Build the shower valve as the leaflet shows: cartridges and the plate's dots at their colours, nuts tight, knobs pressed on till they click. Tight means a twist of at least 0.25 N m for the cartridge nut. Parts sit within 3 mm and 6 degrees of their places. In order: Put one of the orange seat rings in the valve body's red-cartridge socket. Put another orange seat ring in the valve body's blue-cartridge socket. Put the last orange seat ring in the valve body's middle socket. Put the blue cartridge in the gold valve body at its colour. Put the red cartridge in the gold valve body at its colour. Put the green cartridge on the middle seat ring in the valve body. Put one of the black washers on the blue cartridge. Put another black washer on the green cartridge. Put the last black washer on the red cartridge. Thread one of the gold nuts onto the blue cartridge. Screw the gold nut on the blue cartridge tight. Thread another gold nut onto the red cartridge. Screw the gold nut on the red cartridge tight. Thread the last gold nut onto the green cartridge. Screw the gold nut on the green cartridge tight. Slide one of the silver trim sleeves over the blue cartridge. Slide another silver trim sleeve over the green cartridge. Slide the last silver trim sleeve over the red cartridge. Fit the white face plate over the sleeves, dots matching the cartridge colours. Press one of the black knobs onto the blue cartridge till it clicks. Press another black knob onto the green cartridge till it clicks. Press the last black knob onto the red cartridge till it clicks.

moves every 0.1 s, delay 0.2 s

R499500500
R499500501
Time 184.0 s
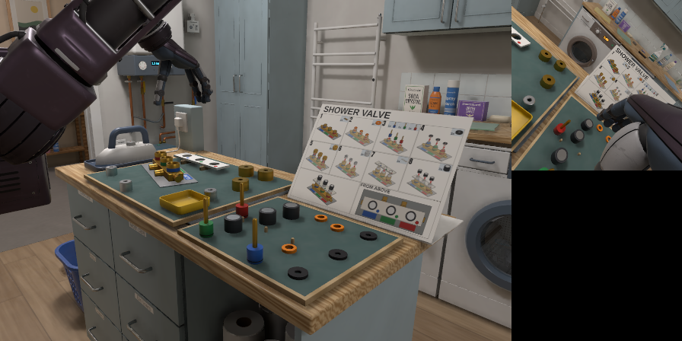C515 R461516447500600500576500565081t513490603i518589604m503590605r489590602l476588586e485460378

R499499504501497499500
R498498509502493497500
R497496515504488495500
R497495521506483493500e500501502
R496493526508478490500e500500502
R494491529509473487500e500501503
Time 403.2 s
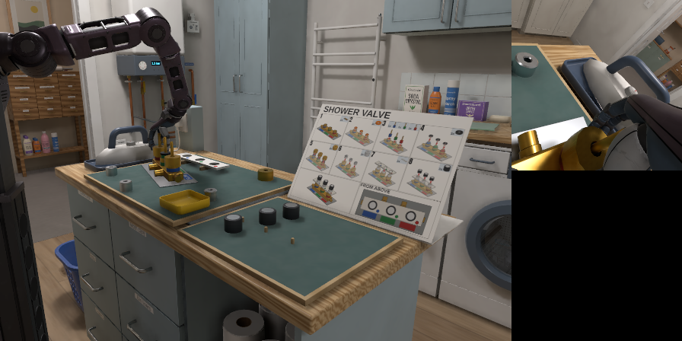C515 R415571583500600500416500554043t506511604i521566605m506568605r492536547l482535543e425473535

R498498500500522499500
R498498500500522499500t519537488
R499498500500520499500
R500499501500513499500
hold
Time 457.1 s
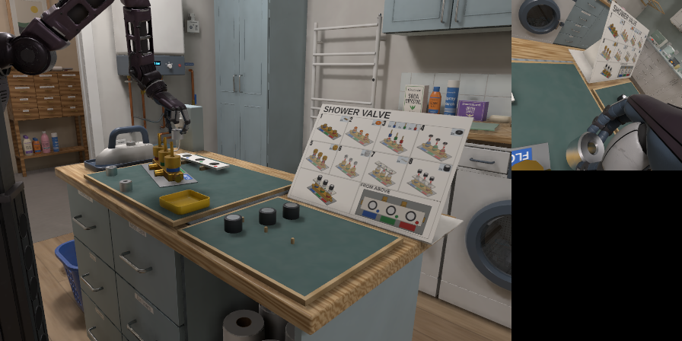C515 R437545540501600500596499471029t513519604i520561605m505560605r492534548l482534544e412441519

R492510509e512514503
R497508504e507509503
Re503504501
hold
hold
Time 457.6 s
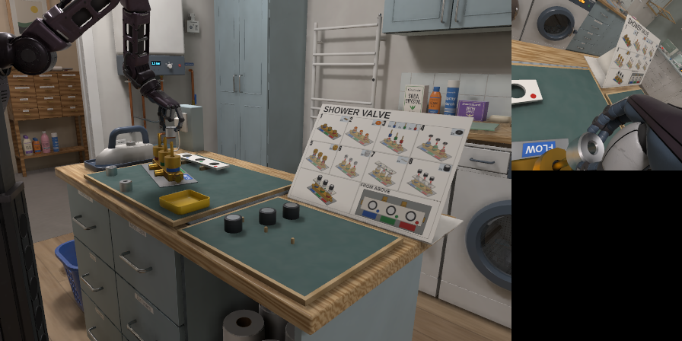C515 R434547546500600500597500475029t513519604i520561605m505560605r492534548l482534544e415444520

R499505499
R499511499
R499514499
R499515499
R499519500
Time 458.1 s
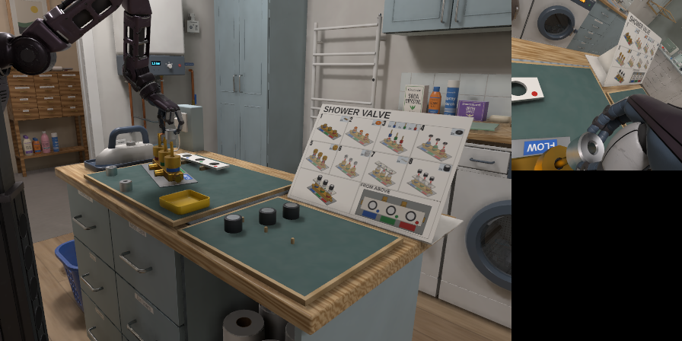C515 R433550545500600500597500475029t513519604i520561605m505560605r492534548l482534544e417447521

R499524500
R499525500
R499522500499500499500t501509498i499495499m500497499r500501500l500501499
R499513500t500503500i500498500m500499500l500501500
Rt500499500i500501500m500501500r500499500l500500501
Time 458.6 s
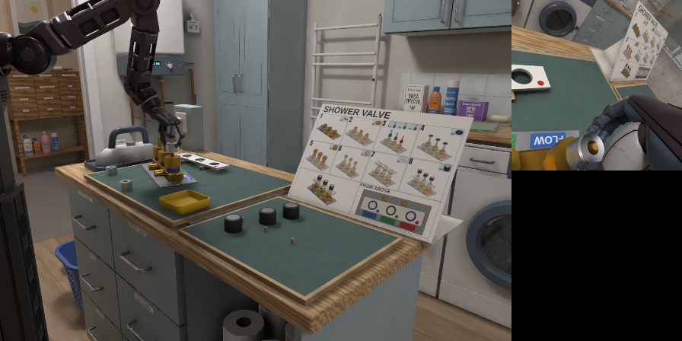C515 R433561545500600500597500475029t513519604i520561605m505560605r492534548l482534543e423458525

Rt500497500i500503500m500503500r500499500l500499501
Rt500495500i500505500m500505500l500499500
Rt500493500i500506500m500507500r500500502l501499502
Rt500495500m500504500r500501504l501499503
Rm500502500r500500504
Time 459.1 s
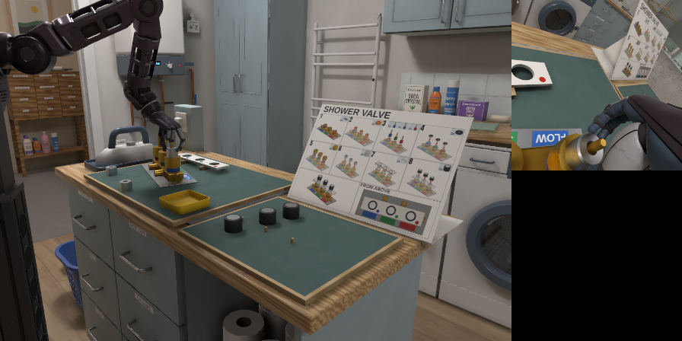C515 R433563545500600500597499475039t513514605i521566606m505565605r492534548l482534544e424459525

Ri499500500
Rr500500502l500500501
Rl500500501
Rr500500502l500500501
Rl500500501
Rr500500502l500500501
R499496500l500500501
R499490500l500500502
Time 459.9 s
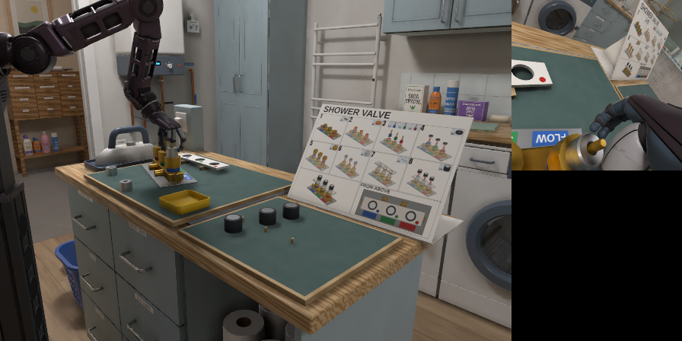C515 R433563545500600500597499475044t513511605i520567606m505567605r492534554l482533548e424459525

R499482500
R499476500
R499475500
R498479500
R499487500
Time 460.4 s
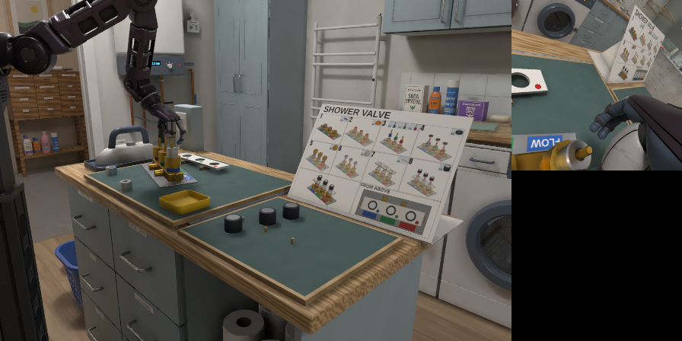C515 R434554545501600500597499475044t513511605i520567606m505567605r492534555l482533550e420451522

R499494500
hold
hold
B500501500
B501510500
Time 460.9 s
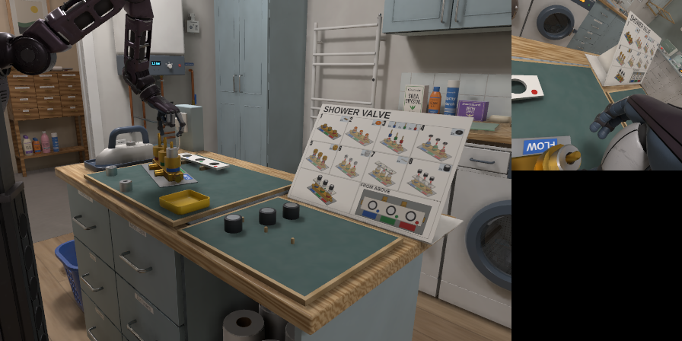C515 R433551545500600500597499475044t513511605i520567606m505567605r492534555l482533550e418448521

B502525500
B504540500
B504547500
B504546500
B503536500
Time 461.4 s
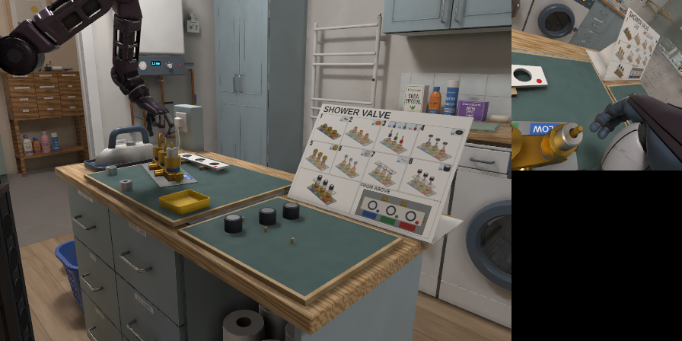C515 R419550543501600500597499475044t513511605i520567606m505567605r492534555l482533550e403447518

R505503501500500501500 B502520500
hold
hold
hold
hold
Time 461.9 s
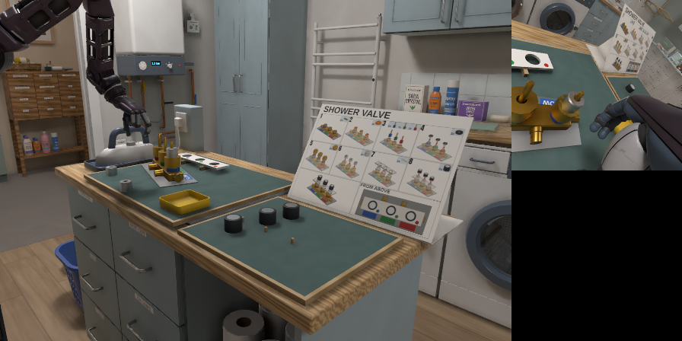C515 R410551541500600500597500475044t513511605i520567606m505567605r492534555l482533550e394448516

hold
hold
hold
R498505494500502500500t500499500i500501500m500501500
R495509487500505500500
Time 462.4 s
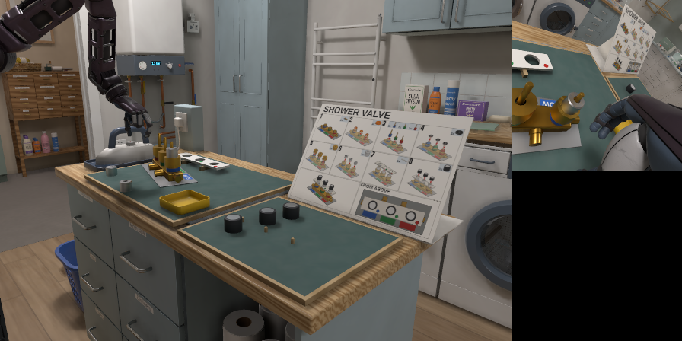C515 R410551541500600500597500475044t513511605i520567606m505567605r492534555l482533550e394448516

R492516477500508500500
R491522471500510500500
R490526466500512500500
R489527465500512500500
R490526469500511500500
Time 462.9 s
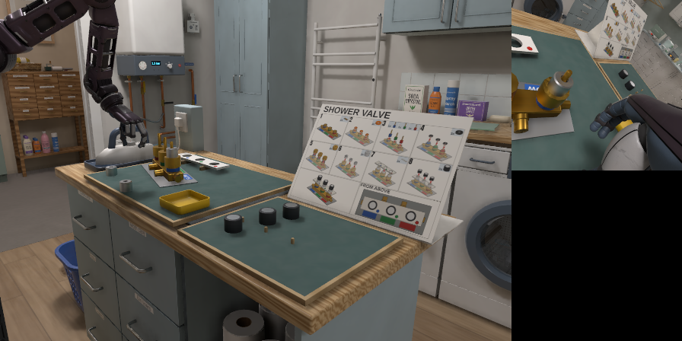C515 R407559530500600500593500462045t513510605i520568606m505568605r492534555l482533550e399454517

R492525476500508500500
R495522486500505500500
R498518494
R499510498
hold
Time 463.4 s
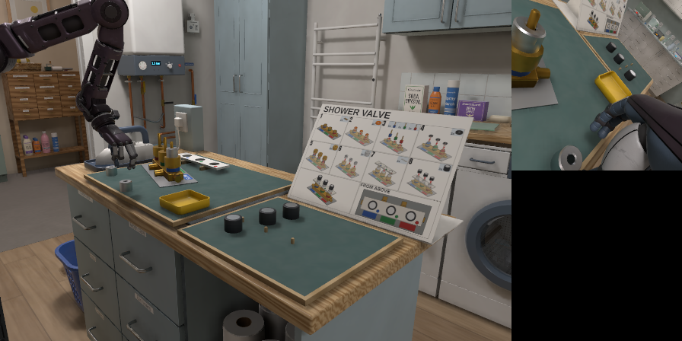C515 R404571519500600501587501451045t513510605i520568606m505568605r492534555l482533550e404466518

hold
hold
hold
R499506501
R499512501499500500500
R499518501
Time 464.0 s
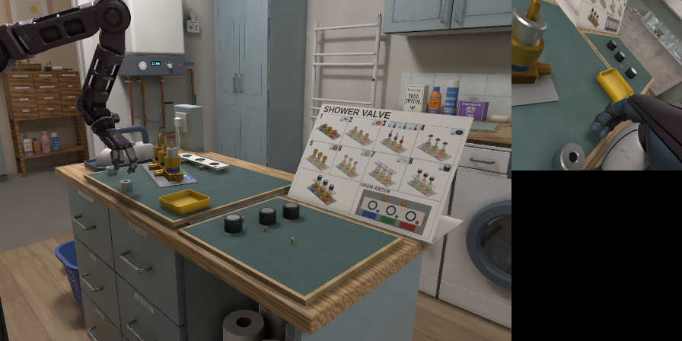C515 R404574519500600500587501451045t513510605i520568606m505568605r492534555l482533550e405468519

R499521501
R499519500
R499514500
R499508500
hold
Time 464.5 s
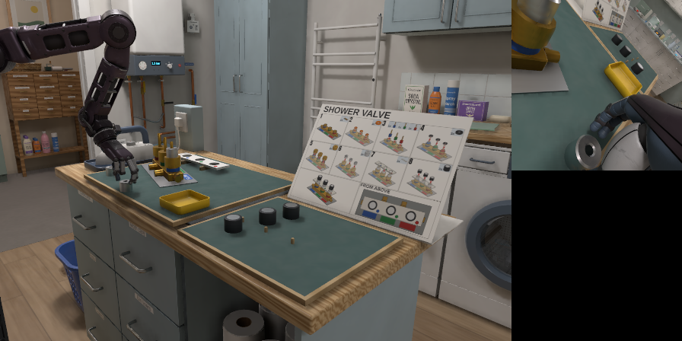C515 R404582519499600499587500451045t513510605i520568606m505568605r492534555l482533550e407478520

hold
Rt500506500i500494500m500494500
Rt500502500i500499500m500498500
Rt500507500i500497500m500497500r500500499l500500499
Ri500494500m500495500r499500500l501500500
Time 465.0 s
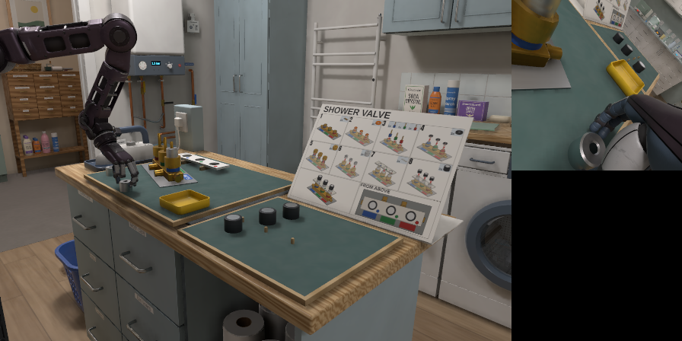C515 R404583519500600500587500451039t513513605i520565606m505565605r492534555l482533550e407479520

Ri500494500m500495500
Rt500504500i500494500m500495500r500500501
Rt500499500i500495500m500495500
Rt500504499i500498499m500499499
Rt501509498i500496499m500498499r500500498l500500498
Rt501513498m500498499
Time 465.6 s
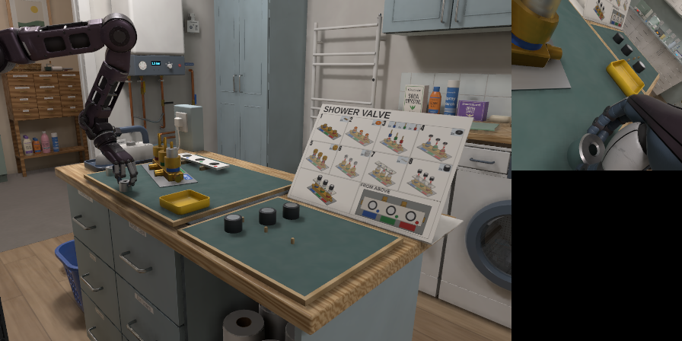C515 R404583519500600500587500451031t512516605i520559606m505560605r492534556l483533550e407479520

Ri499495499m500496499r500500497
Rt501511498i499494499m500494499l501500498
Rt501511498i499493499r500500498
Rr500500498l501500498
Rr500500498l500500498
Rt501512497i499493498r500500498l500500498
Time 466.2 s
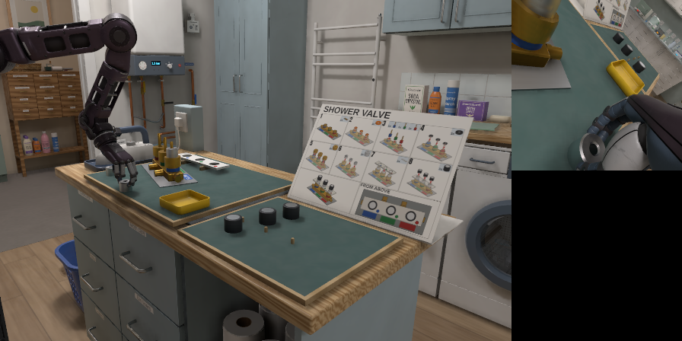C515 R404583519500600500587500451029t513518604i520559606m506560605r492534551l483533546e407479520

R499495500r500500498l500500498
R499486501
R501475505r500501498l500501499
R503465512
R508462521500497500500
R512465531500492500500
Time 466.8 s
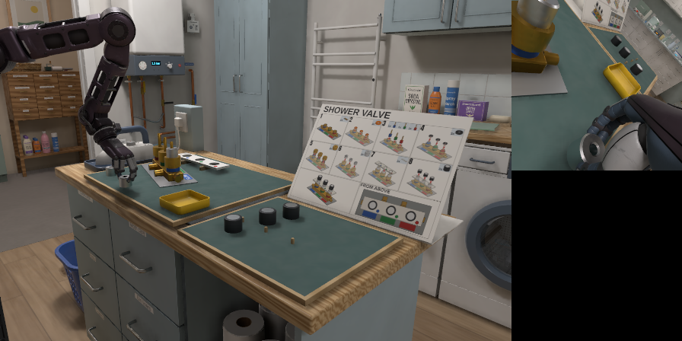C515 R404576521500600500587500451029t513518604i520559605m505560605r492534549l482533544e405470519

R516470538500489500500m500494498r499501499l500501499
R517472542500489500500
R518472543500490500500
R517472543500491500500
R517472542501491499500
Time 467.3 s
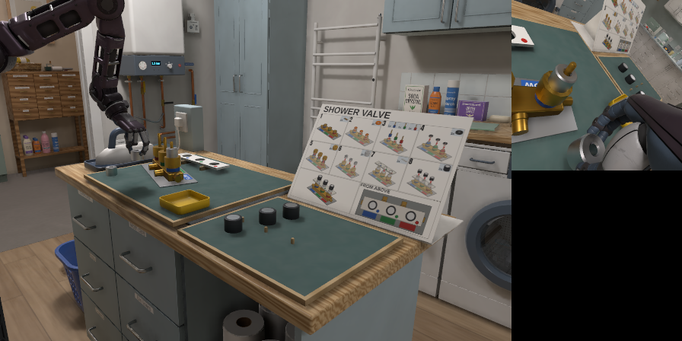C515 R412560538500600499593500464029t513518604i520559605m506560605r491535547l482535543e399456517

R517472543501491499500
R517475541500490500500
R516478538500490500500
R512488529500493500500
R507502518
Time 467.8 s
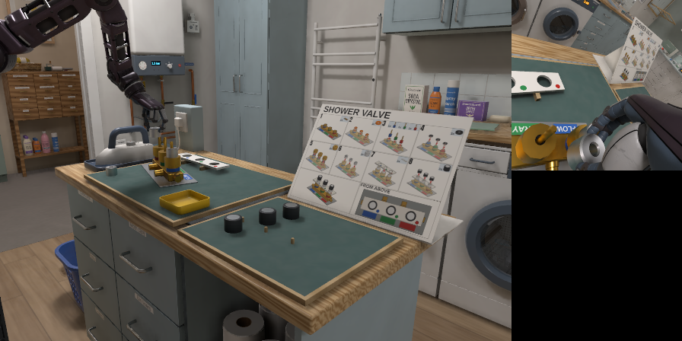C515 R421547558500600499598500479029t513518604i520559605m506560605r491536547l482535543e397452518

R502509507501499500500
R500506502
hold
hold
hold
